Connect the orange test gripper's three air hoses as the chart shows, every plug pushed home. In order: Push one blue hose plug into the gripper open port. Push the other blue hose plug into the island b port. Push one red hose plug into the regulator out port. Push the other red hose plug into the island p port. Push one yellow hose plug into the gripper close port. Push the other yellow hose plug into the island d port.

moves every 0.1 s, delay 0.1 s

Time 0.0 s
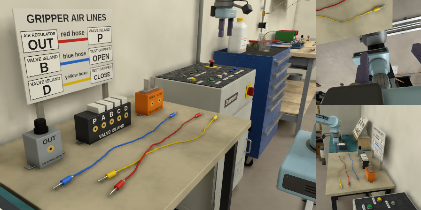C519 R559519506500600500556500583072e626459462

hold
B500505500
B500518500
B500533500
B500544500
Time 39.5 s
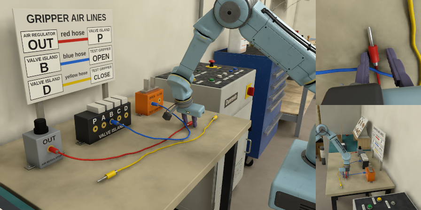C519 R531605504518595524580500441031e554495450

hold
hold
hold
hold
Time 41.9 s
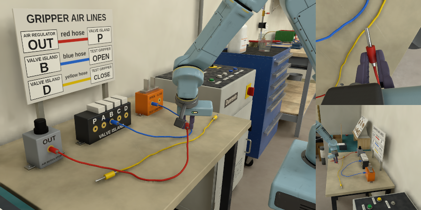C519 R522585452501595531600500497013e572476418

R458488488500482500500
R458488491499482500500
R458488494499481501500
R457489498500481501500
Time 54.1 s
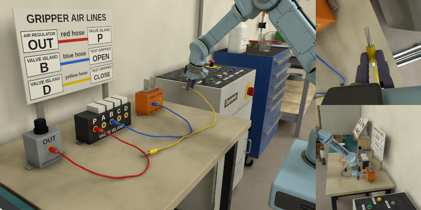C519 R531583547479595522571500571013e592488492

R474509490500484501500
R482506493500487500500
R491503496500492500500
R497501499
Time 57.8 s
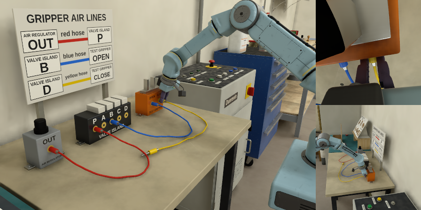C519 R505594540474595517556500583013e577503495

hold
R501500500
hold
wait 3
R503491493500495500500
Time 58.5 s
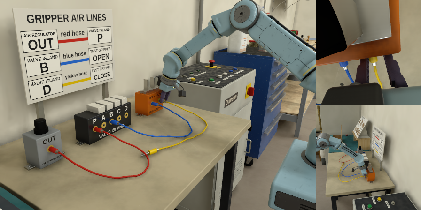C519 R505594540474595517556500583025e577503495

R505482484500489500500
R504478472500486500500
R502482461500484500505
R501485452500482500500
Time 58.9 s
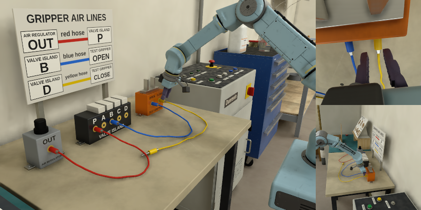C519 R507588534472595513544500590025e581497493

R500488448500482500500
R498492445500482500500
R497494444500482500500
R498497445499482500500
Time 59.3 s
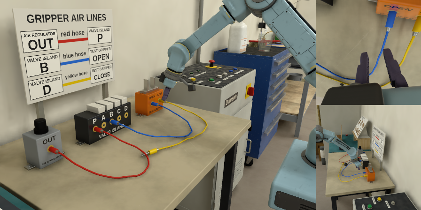C519 R507583512470595506519500598029e585487486

R497499445499482500500
R496501446500483500500
R496502444500482500500
R496504445500482500500e494499491
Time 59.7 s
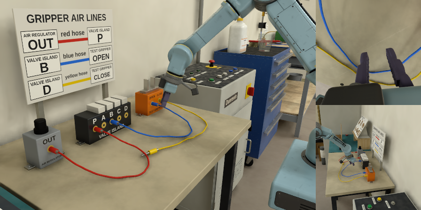C519 R506582488469595498492500600030e585483480

R496506447500483500500e491501492
R496508446499483500500e487502490
R495510446499482500500e484504489
R496513452500482500500e482507492
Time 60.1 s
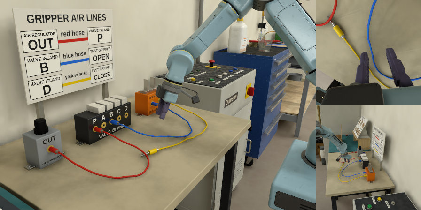C519 R505584464471595490467500594030e581483475

R497516460500483500500
R498517472500485500500
R498516483500487500500
R499509493
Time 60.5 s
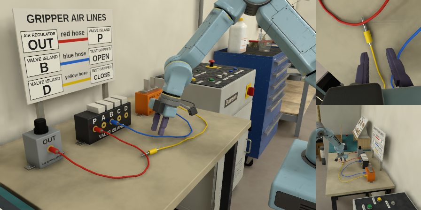C519 R504591447474595483444500583030e573487473

R500503498499498500500
hold
hold
hold
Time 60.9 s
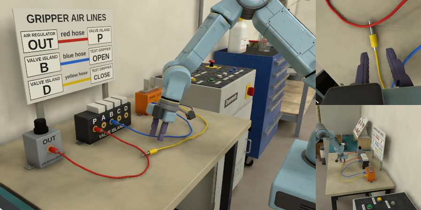C519 R504593445476595481438500579030e572489474

hold
R497506499
R495513497
R494519496501499500500
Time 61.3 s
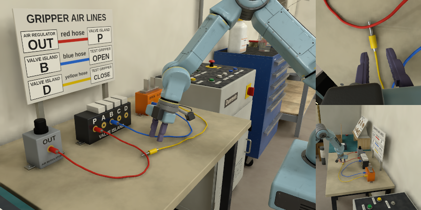C519 R503595445476595481438500579030e571490474

R494520496
R496518498
R498514499
R500509499
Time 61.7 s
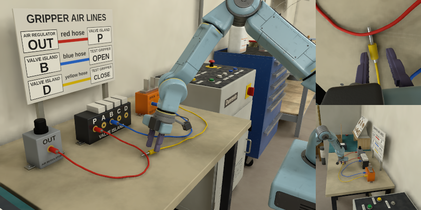C519 R501603443476595481438500578030e565494473

R500505500
hold
hold
R500500500500500500470
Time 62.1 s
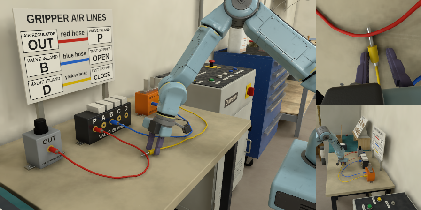C519 R501605443476595481438499578030e564496472

hold
hold
hold
hold
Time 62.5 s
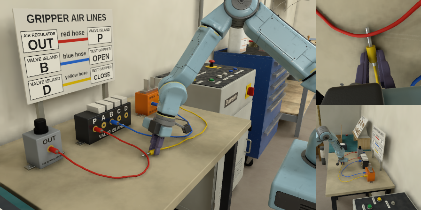C519 R501605443476595481438499578014e564496472

hold
hold
hold
R502499501
R504498503
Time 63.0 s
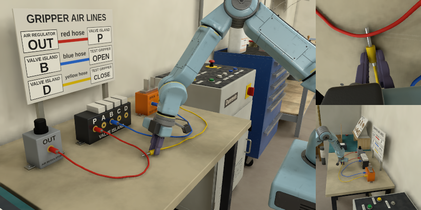C519 R501605443476595481438499578013e564495472

R506494505
R506489505500501500500
R506483506500505500500
R505479507500510500500
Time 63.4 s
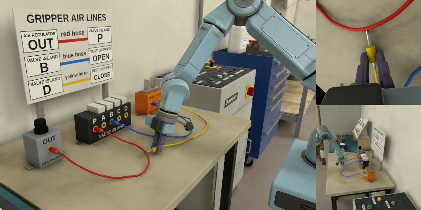C519 R503602445475595481438499579013e566493473

R503477510500514500500
R501476513500516500500
R498476517500518500500
R496478520500518500500
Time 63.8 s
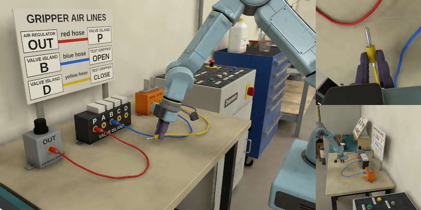C519 R504593449472595486455499589013e573485470

R494481522500517500500
R493484524500517500500
R491486524500518499500
R490487524500518500500
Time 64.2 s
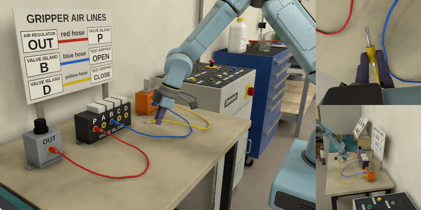C519 R502584459469595494480500598013e577480467

R489489526500518500500
R488491527500518500500
R486493526500517500500
R486494526500517500500
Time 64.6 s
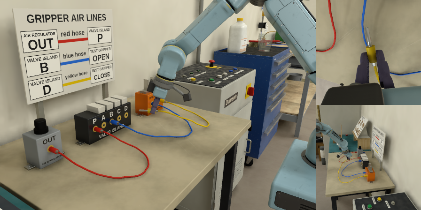C519 R497579470469595502507500600013e576480465

R485496526500518500500
R485498525501518500500
R484499523501518500500
R485500520500517500500
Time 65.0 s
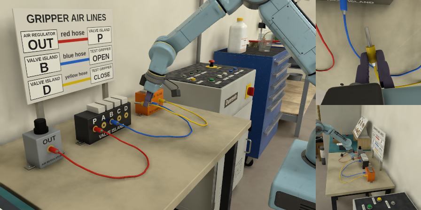C519 R491577481471595510533500594013e571483463

R487502515500515500500
R490503510500513500500
R494501505
R498500501500502500500
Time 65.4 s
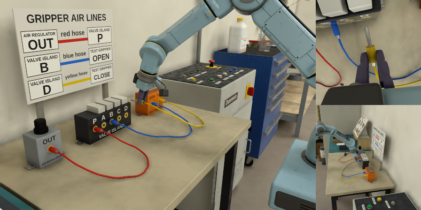C519 R485578487474595517554500584013e565487461

hold
hold
R500509499
R499518498
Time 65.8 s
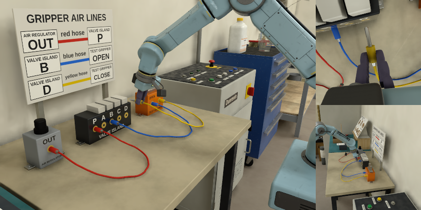C519 R484578488474595517556500583013e565488461

R497525497
R497526498e489513504
R498525499e490513504
R498521501e491512503
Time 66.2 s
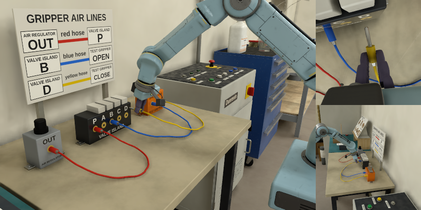C519 R483587487474595517555500583013e561492462

R497514501e494509502
R497507502e496506502
R496503503e497504502
R495501504e497504502
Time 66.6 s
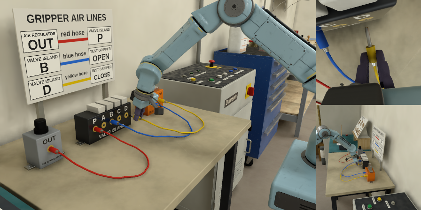C519 R482594487474595517555500583013e558496463

R493500505e497506503
R491500506e496508504
R491500506e496507504
R492500505e496506503
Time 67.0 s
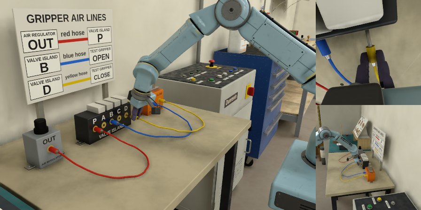C519 R479594489474595517556500583013e556499464

R493500504e497506502
R492500505e497506502
R493500504e497505503
R493500504e497505503
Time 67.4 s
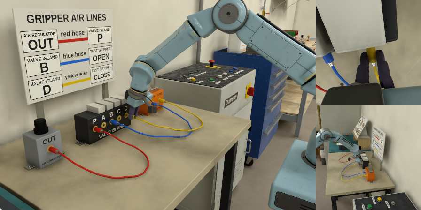C519 R476594491475595517556500583013e555501465

R492500506501500501500e497506503
R490500507e497507503
R489500507e496507503
R492500505e496506502
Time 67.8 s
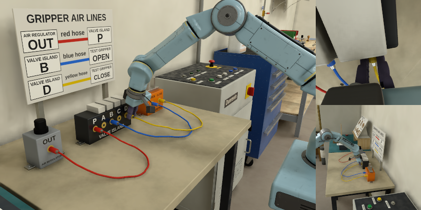C519 R474594493475595517556500583013e554504466

Re498503501
R494500504
hold
hold
R498500502
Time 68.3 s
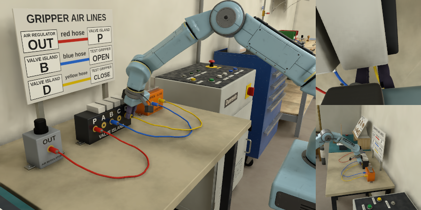C519 R474594493475595517556500583013e554504466

R500500500
R501500499
hold
hold
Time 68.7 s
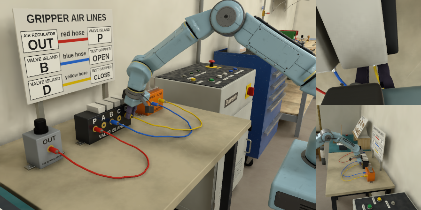C519 R474594493474595518556500583013e554503466

R501500499500500500511
hold
hold
hold
